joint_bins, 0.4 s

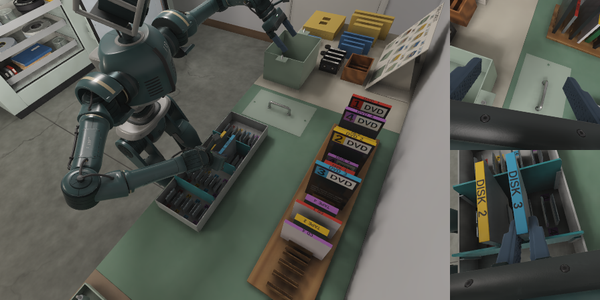R joints 92 61 -112 118 -68 33 -44, 401 -111 88, 9 70 -71, 99 -13 0, 12. L joints 85 84 -63 119 -106 73 36, 484 381 294, 70 0 -71, -1 -100 0, 110. Torso joints 409. Base. Camera 715 -613 892, -31 52 -79, 90 43 -7

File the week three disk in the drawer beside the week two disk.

127 129 128 129 128 127 127 55 128 128 128 128 128 128 128 255 128 128 128 128
